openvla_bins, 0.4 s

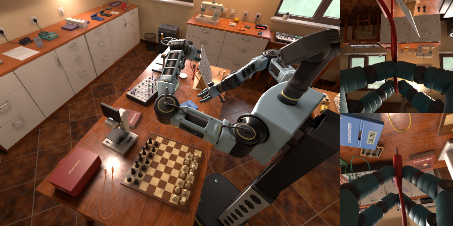R 193 -96 1057, -65 32 69, -50 51 -70, 5, tips 19 -8 131, 19 13 131, -19 5 130, -19 -5 130. L 133 -327 946, 41 -18 89, -86 -40 32, 0, tips 19 4 110, 19 -7 110, -19 -6 129, -19 7 129. Base. Camera 1734, 5 -69 -72

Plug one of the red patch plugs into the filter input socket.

128 128 128 128 128 128 0 128 128 128 128 128 128 128 128 128 128 128 128 128 128 128 128 128 128 0 128 128 128 128 128 128 128 128 128 128 128 128 128 128 128
